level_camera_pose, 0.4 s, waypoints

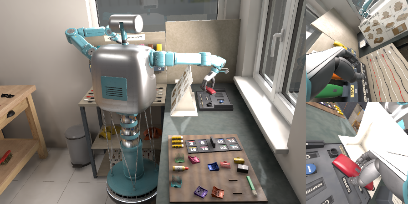R 388 776 1786, 0 100 0, -92 0 -39, 42, tips 15 18 124, 21 75 125, 4 75 125. L -248 525 1992, 0 100 0, -96 0 -27, 30, tips 15 -25 125, 21 -69 125, 4 -69 125. Base. Camera 878, -2 44 90, 100 5 0
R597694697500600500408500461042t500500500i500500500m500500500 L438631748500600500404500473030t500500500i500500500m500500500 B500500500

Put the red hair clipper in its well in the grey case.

R597698701495600501400495503027t503525494i499484497m500491497 Lt500501500i500501500
